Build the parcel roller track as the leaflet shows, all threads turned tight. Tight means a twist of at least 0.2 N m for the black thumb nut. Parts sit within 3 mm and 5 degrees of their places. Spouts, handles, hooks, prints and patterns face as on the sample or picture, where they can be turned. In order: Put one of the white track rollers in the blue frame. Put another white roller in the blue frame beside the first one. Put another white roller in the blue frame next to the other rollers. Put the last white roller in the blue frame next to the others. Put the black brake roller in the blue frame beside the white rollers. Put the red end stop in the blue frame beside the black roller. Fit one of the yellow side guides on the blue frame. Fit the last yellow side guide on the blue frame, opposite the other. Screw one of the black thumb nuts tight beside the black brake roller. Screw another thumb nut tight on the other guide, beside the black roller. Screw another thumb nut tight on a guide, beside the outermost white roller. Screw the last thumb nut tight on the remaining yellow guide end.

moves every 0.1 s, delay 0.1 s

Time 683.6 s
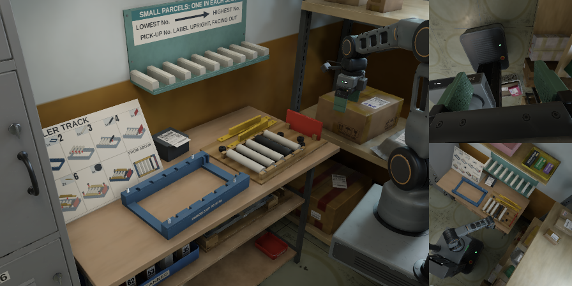C531 R611641549500600500563499578094e629564471

hold
B500500506
B500500520
B500500537
R499500500 B500500543
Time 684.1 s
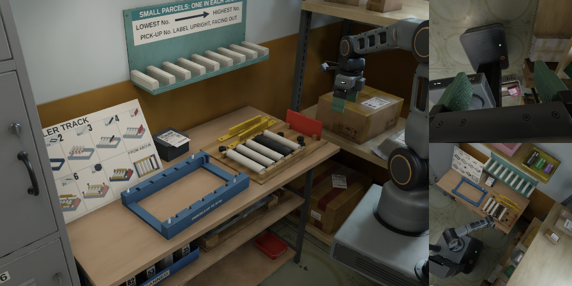C531 R608641548500600500561500580094e628564470

B500500535
R500500500 B501500516
R501500500 B508500500
B520500492
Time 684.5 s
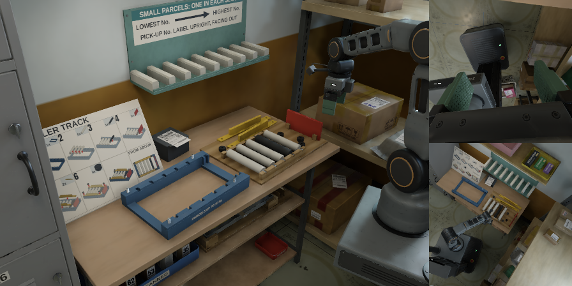C531 R599641545500600501554499584094e626564469

B535500489
B547499487
B556499484
B561499484
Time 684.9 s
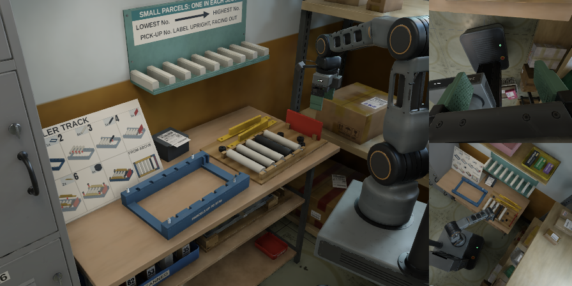C531 R590641555500600501557499582094e616564476

B564499485
B563499485
B559499486
B551499488
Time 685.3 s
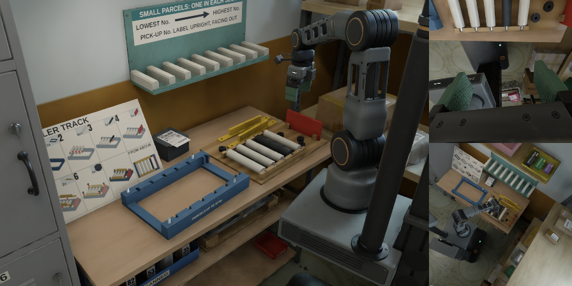C531 R572641572500600500560499580094e596564492

B541499490
B528500494
B515500498
hold
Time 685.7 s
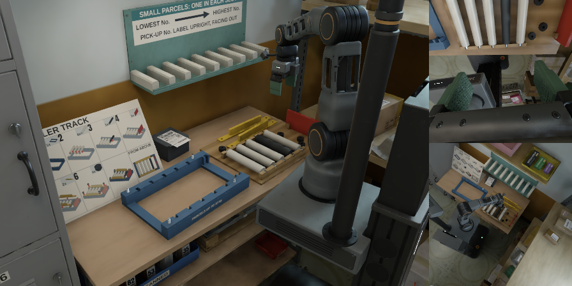C531 R563641583501600500562500578094e582564504

hold
hold
hold
R496506498500500500460
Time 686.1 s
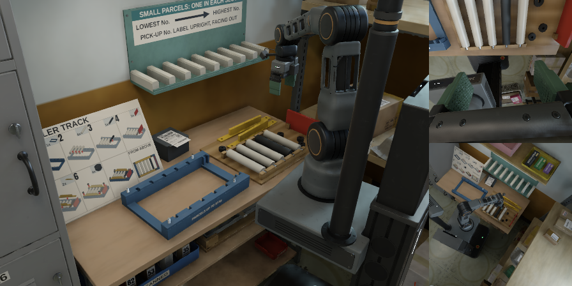C531 R563641583500600500562499578094e581564504

R492513494500501500460
R485522490500502500460
R479530487500502500500
R475537485500503500460
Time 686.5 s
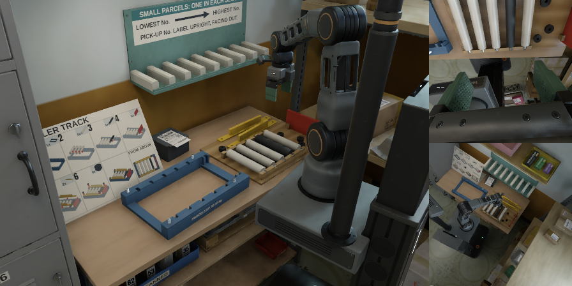C531 R558648580500600501564499577088e581564505

R474540483500503500461
R473541483500503500500
R473541482500503501500
R473541483500503501500
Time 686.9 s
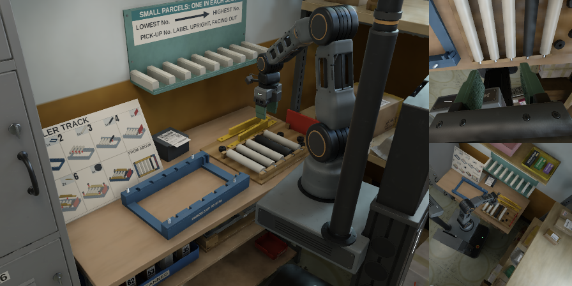C531 R547665573501600500567499574052e577565509

R474540483500503501500
R476537485500503500500
R479534487
R483531490500502501500
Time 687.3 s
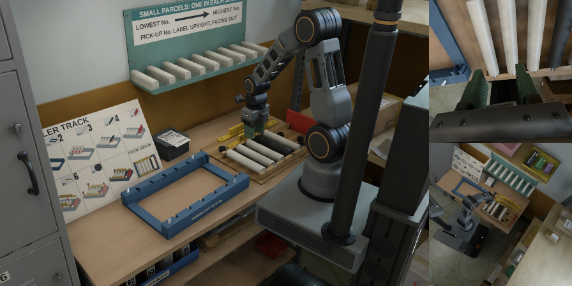C531 R536681566501600501570499571044e569568517

R487529492
R491527494500501500500
R493525495
R496520497
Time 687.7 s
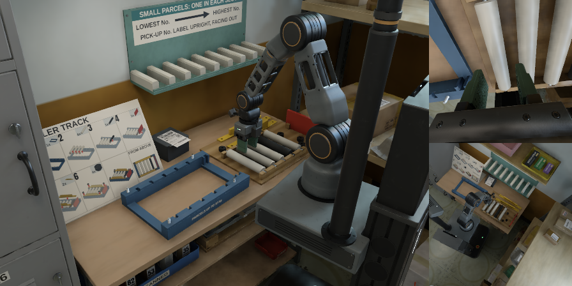C531 R531693563500600500571499570044e561573523

R498513499
R500506500
hold
hold
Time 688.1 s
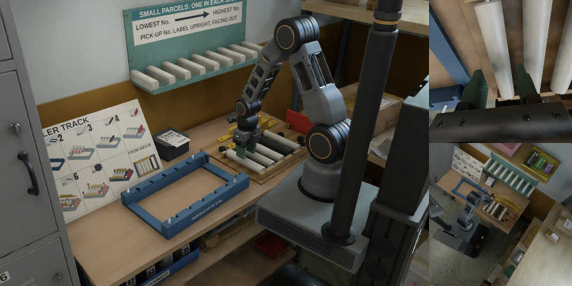C531 R531698563500600500571499570044e558576527

hold
R499505501
R499511501
R499518501
R500521500
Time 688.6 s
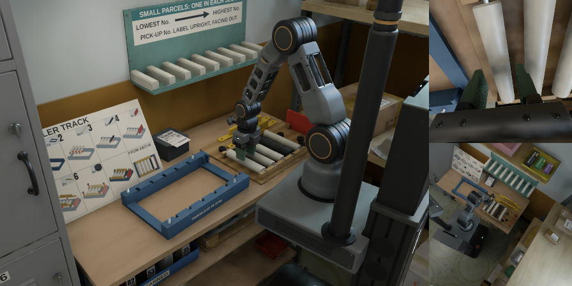C531 R530701563500600500571500570044e556577528

R500519500
R500514500500500501460
R500509500500500501460
R500506500500501500460
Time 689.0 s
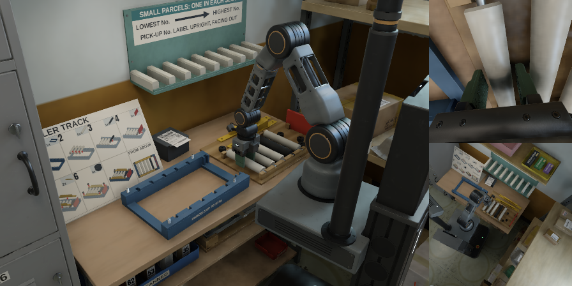C531 R530708563499600500571500570044e553581533

R500503500500500500460
R500501500500500500500
hold
hold
hold
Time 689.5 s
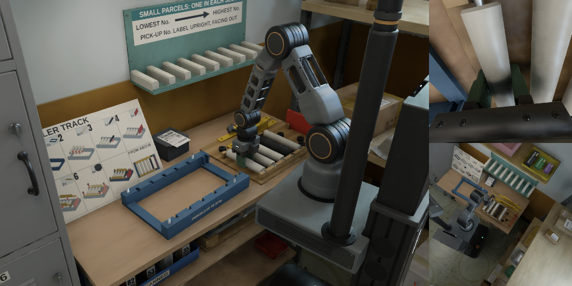C531 R530709563500600500571500570031e552582534

hold
R500493500
R500483500
R499469499
R496460497
R484463486
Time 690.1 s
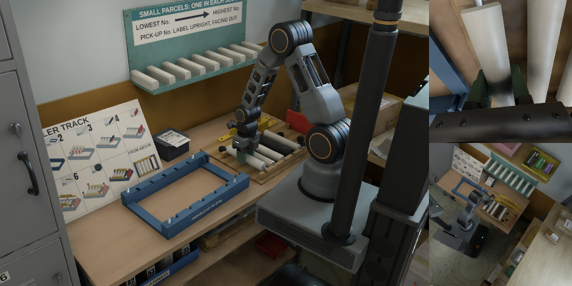C531 R530703563500600500572500570031e555578530

R471473474
R462485466
R459493463
R458498462
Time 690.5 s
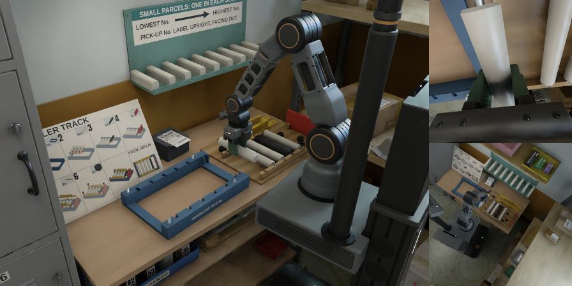C531 R520691554500600501572499570031e557573518

R457500462500499500500
R457501463
R458500463
R458500462
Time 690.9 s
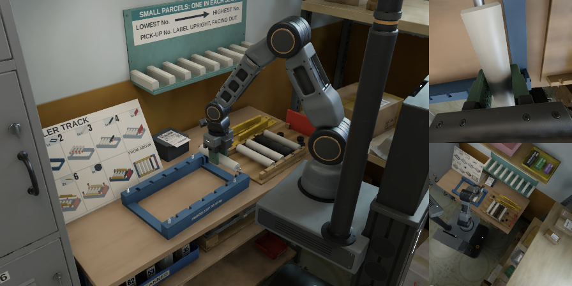C531 R502690538500600501571499570031e549574512

R457500462499499501500
R457501462
R457501463
R457500462
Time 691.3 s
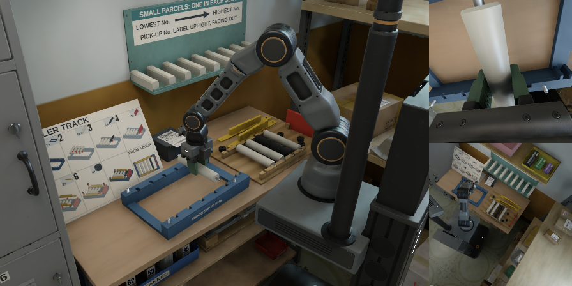C531 R484690523500600501570500571031e540578506

R458500463
R461502465
R464504468500499500500
R469508473
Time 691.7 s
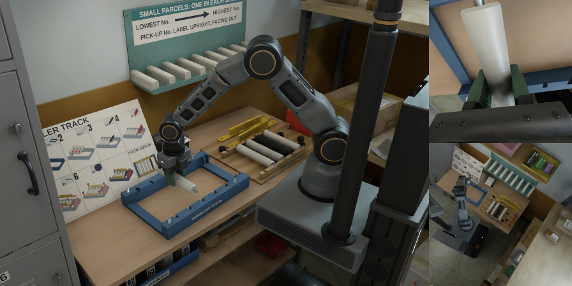C531 R467690508500600501570500571031e531584499

R474512478
R480518484
R486522488
R493520494
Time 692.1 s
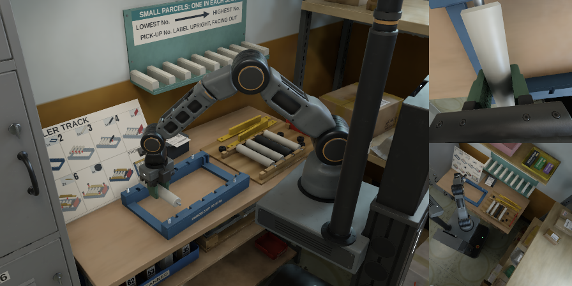C531 R456695498500600501570499572031e523593495

R498514498
R500507500
hold
hold
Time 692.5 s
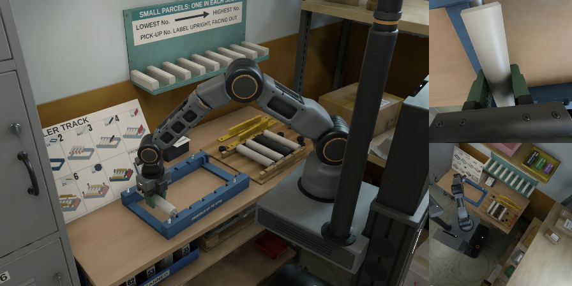C531 R454702497500600501570500572031e519597494

hold
R500502502
R499504503
R499506502
R500505501
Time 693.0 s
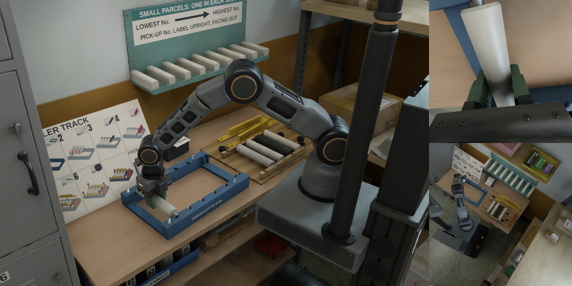C531 R454703497500600501570500572031e519598494

R500505500
R500505500
R500504500
hold
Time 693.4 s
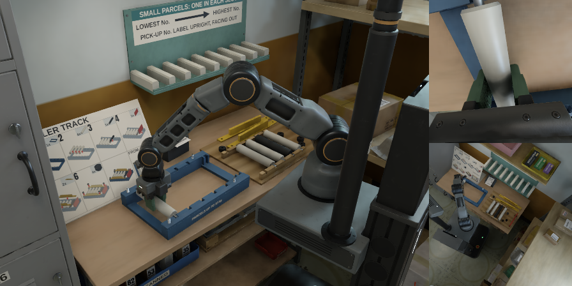C531 R454705497500600501570500572031e518599494

hold
hold
R500500500500500500511
hold
hold
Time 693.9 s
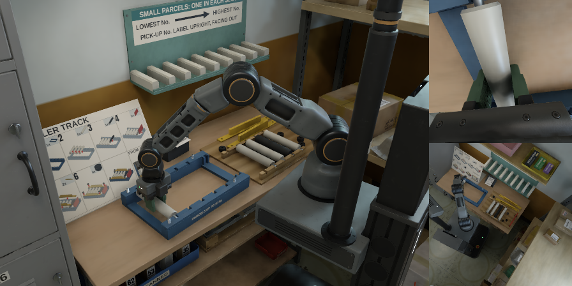C531 R454706497500600501570500572031e518600494

hold
hold
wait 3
R500491500
R501481501
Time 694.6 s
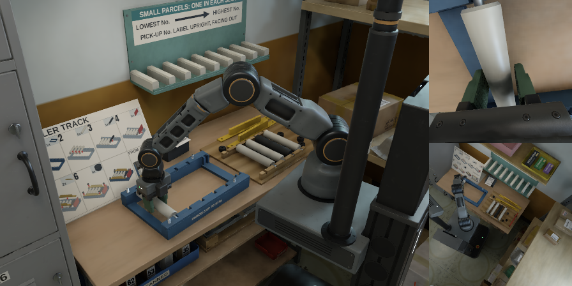C531 R454706497500600501570500572042e518600494

R507470506
R515465513500500500503
R527472524
R537484533
